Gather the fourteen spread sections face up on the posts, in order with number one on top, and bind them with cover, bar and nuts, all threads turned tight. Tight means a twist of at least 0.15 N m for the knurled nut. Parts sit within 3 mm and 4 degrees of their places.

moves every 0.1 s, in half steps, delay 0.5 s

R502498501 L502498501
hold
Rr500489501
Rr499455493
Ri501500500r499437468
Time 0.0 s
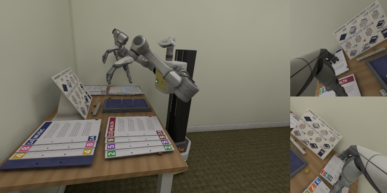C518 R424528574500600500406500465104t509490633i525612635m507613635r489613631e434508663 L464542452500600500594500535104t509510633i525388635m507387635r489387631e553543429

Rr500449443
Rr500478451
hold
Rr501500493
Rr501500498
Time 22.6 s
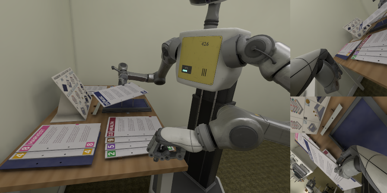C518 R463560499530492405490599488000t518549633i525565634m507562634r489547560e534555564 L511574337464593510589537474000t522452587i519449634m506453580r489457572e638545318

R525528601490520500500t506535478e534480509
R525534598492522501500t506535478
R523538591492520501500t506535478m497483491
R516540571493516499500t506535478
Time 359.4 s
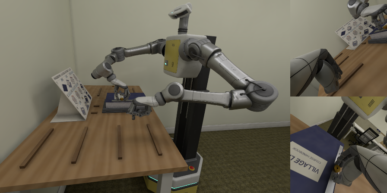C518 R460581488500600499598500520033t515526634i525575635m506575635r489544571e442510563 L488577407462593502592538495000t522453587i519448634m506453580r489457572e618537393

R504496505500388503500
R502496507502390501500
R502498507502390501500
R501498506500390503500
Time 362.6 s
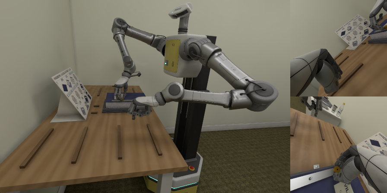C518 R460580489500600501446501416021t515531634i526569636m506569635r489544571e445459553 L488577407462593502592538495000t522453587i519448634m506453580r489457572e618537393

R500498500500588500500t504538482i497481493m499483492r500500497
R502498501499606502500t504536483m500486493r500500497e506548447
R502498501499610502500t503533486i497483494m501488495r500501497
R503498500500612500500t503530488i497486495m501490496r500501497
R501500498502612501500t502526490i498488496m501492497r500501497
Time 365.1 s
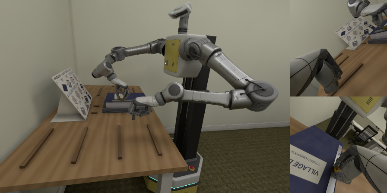C518 R460580488498600501600502495015t516534634i526566635m506564634r489546560e441509564 L488577407462593502592538495000t522453587i519448634m506453580r489457572e618537393

R504500501i500501500
Rt500501500m500501500
Rt500501500i500502500
Rt500499500i500503500m500504500
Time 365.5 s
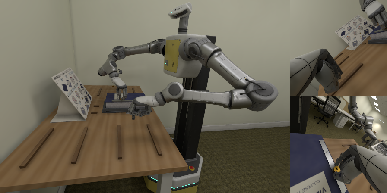C518 R460580488499600501573502432016t516534634i526567635m506565634r489546560e440507584 L489576407462593502592538495000t522453587i519448634m506453580r489457572e618537393

Rt499495499i500507500m500507500r500499503
Rt499494499m501507501r500498506
Rt499496499m501505501r500497507
R500498503500492500500t500499500m501503501r500499506
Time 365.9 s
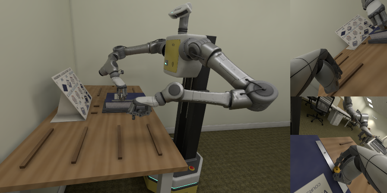C518 R460580488500600500565500424020t515531634i526568635m506566634r489546560e440507587 L488577407462593502592538495000t522453587i519448634m506453580r489457572e618537393

R500500503500454500500r500500504
R503500502500412500500r500500503
R503498500500394500500
R503498500502390501500
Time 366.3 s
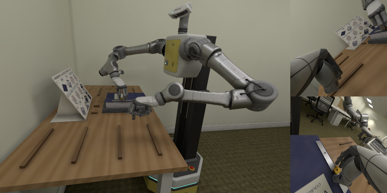C518 R460580488500600500565500424032t515526634i526574635m506573635r489544565e440507587 L488577407462593502592538495000t522453587i519448634m506453580r489457572e618537393

R502498501502388501500
R502496501502390501500
R503496502502390501500
R502496504500390503500
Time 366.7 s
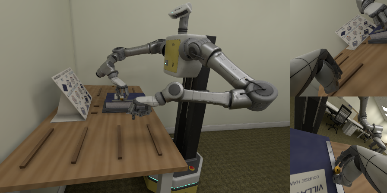C518 R461581488500600500591500460033t514526634i526575635m507575635r489544571e440510580 L488576407462593502592538495000t522453587i519448634m506453580r489457572e618537393

R500498503500390503500
R500498503503388502500
R500496503503388502500
R500496503500390503500
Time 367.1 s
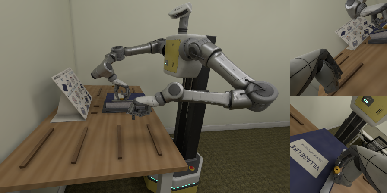C518 R461581488501600499591500540033t514526634i526575635m507575635r489543571e442508558 L488577407462593502592538495000t522453587i519448634m506453580r489457572e618537393

R500498503500390503500
R499498504500388503500
R500496503500388503500
R500496503500390503500
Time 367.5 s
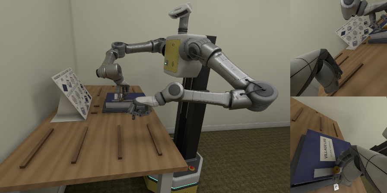C518 R461581489501600499531500595033t514526634i526575635m507575635r489543571e446501541 L488577407462593502592538495000t522453587i519448634m506453580r489457572e618537393

R499496502502392501500
R499496502500392500500
R500496503500390500500
R500496503499390502500
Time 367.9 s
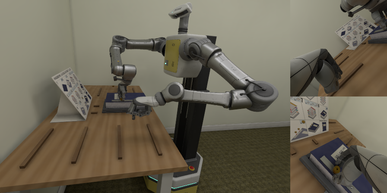C518 R461581489501600499450501587033t514526634i526575635m507575635r489543571e448490535 L488577407462593502592538495000t522453587i519448634m506453580r489457572e618537393

R500496503497392500500e490444548
R500498503498392499500
R500498503498392499500
R499496502498400499500
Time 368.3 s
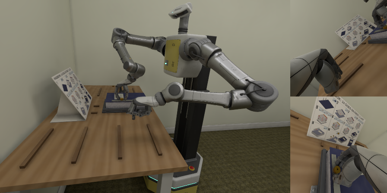C518 R460581489501600500402500521033t514526634i526575635m507575635r489543571e448478537 L489577407462593502592538495000t522453587i519448634m506453580r489457572e618537393

R500496503498438499500
R500496503498478499500
hold
hold
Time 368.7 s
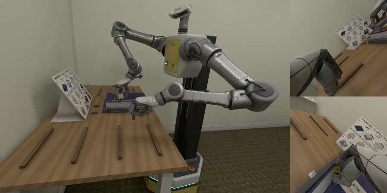C518 R460581489500600501413500451033t514526634i526575635m507575635r489543571e446466546 L489577407462593502592538495000t522453587i519448634m506453580r489457572e618537393

hold
hold
R500498500t500501500m500498500
Rt501504500i500496500m500495500
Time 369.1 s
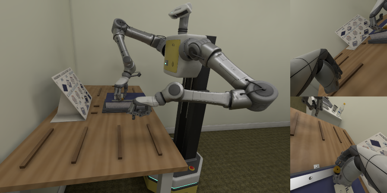C518 R460580489500600501447501415033t514526634i526575635m507575635r489543571e445460554 L488577407462593502592538495000t522453587i519448634m506453580r489457572e618537393

Rt501507500i500493500
Rt501509501i500491501m500495500
Rt500503500i500496500m500495500
Rt500499500i499500500m500499500
